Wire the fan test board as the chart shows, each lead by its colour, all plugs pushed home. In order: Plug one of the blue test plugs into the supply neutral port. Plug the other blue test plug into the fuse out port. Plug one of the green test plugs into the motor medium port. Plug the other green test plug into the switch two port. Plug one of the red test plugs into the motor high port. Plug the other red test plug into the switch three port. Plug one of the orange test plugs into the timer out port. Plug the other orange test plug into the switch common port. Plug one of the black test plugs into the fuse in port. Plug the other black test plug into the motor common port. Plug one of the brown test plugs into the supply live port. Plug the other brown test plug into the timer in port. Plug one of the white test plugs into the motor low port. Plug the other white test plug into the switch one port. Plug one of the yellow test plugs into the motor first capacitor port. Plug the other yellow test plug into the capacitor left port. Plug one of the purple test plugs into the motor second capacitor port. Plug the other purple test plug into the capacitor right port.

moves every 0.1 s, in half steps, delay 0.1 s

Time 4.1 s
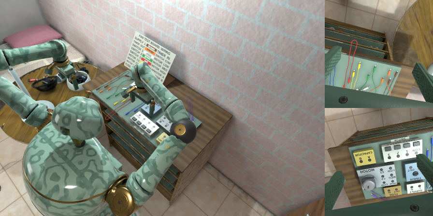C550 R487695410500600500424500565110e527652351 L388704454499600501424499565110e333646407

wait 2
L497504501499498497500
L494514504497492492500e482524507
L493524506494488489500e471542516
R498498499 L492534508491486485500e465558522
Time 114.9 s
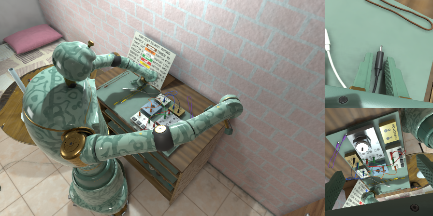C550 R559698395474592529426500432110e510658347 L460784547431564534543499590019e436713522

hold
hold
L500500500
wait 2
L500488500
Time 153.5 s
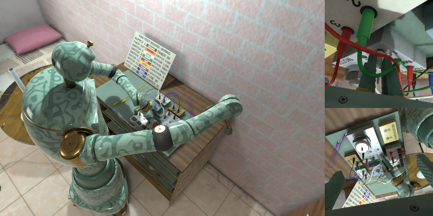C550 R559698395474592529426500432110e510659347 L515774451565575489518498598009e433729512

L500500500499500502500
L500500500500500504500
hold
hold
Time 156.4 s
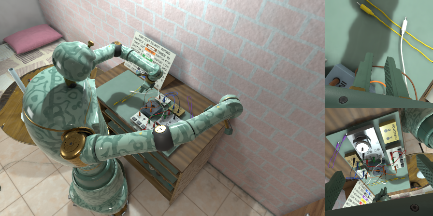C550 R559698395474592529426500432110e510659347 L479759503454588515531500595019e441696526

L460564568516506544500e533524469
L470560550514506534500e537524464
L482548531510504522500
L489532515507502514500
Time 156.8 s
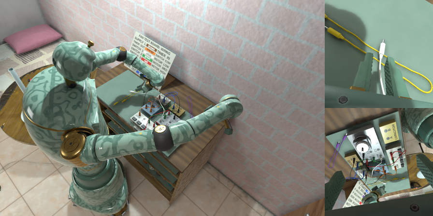C550 R559698395474592529426500432110e510658347 L471772518430567526535500594019e448701520

L496516505
hold
hold
L497502501
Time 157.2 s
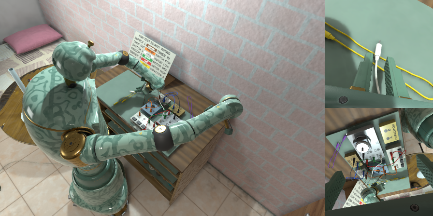C550 R559699395474592529426500432110e510658347 L469776520427562528536500593019e450704516

L490506502499500497500
L481510505498502495500
L470514509497502492500
L464518513496500489500
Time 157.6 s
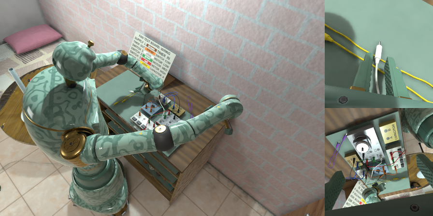C550 R559699395474592529426500432110e510658347 L467778520428564528537500593019e448705518

L469522511497500492500
L482522505498500495500
L493518501499500497500
L497512501
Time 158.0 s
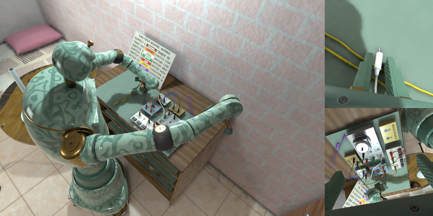C550 R559698395474592529426500432110e510658347 L462782522432568527537500593019e441707522

L498506499
hold
hold
L500500500500500500481
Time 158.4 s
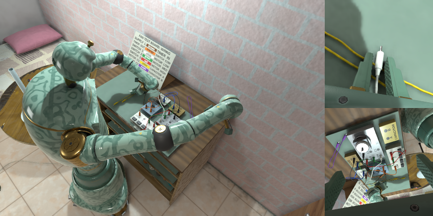C550 R559698395474592529426500432110e510658347 L462784522432568527537500593019e441708522

hold
hold
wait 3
L498488499
L500472496499502497500
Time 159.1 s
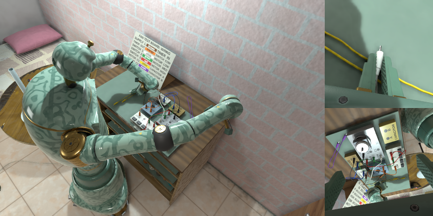C550 R559699395474592529426500432110e510658347 L462783522432568527536500593010e441708522

L503448488496502489500
L508428475494504484500
L515416456488506473500
L523418436483508464500
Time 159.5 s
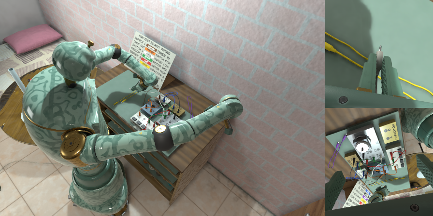C550 R559698395474592529426500432110e510658347 L463772519439575527539499592009e438701526

L532426416480510456500
L537436403477512453500
L541440394473514451500
L545444391469514450500
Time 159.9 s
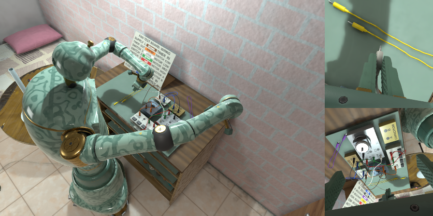C550 R559699395474592529426500432110e510658347 L470757501468593518546499589009e431692532

L548452388468514447500
L550462384466514446500e492526499
L551480381463514445500
L553496381461514444500
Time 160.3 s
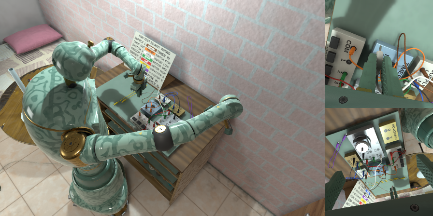C550 R559699395474592529426500432110e510658347 L480749478505600498555498583009e429693532

L542516396463514449500
L527536418466514457500
L513556445474510465500
L503570468479508473500
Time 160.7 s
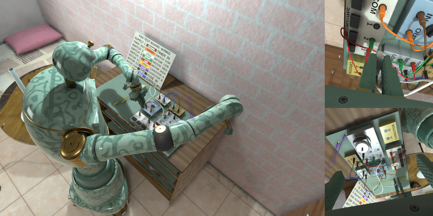C550 R559699395474592529426500432110e510659347 L487754458535590473563499578009e426705530

L498570484486504483500
L499560493491502490500
L500540496
L499524497
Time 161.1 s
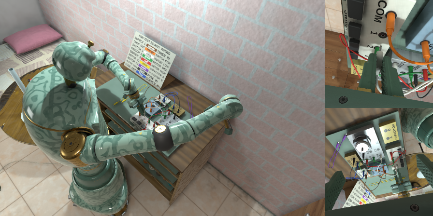C550 R559698395474592529426500432110e510659347 L488767455544583464565499576009e417714529

L498510499
hold
L499500502
hold
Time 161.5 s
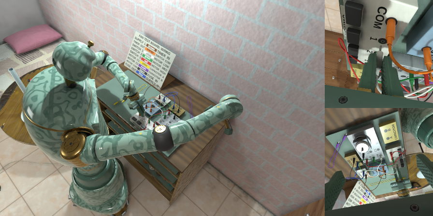C550 R559698395474592529426500432110e510659347 L488769455544582464565499576009e416715528

hold
hold
L500502500
L502506501
L502510501
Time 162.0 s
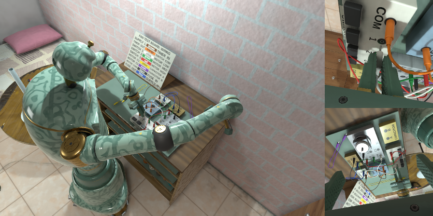C550 R559699395474592529426500432110e510659347 L488769455544583464565498576009e416715528

L500510500
L498510499
L500510500
L500512500
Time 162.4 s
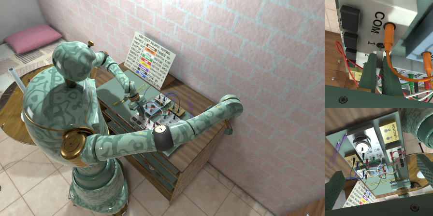C550 R559699395474592529426500432110e510659347 L488772455544582464565499576010e416716528

L500512500
L500514500
L500514500
R500500500 L500516500
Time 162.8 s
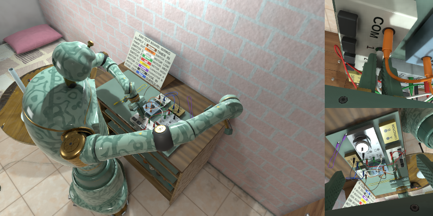C550 R559698395474592529426500432110e510659347 L488774456544582464565499576009e416717527

L501518498
L501518498
L501520498
L500524500
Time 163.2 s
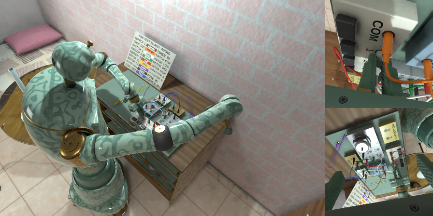C550 R559698395474592529426500432110e510659347 L488775456545582464565498576010e416717527

L502500501500500500500
L500500500501500503500
hold
hold
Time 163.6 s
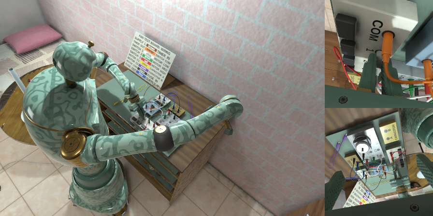C550 R560699395474592529426500432110e510659347 L488775456544582463565499576009e415717527

hold
hold
L500500500502500501510
hold
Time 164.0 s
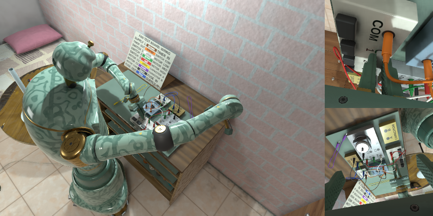C550 R559699395474592529426500432110e510659347 L488775456544582464565499576012e416717527

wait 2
L498498499
L495490502
L491478507
L484456513503496503500
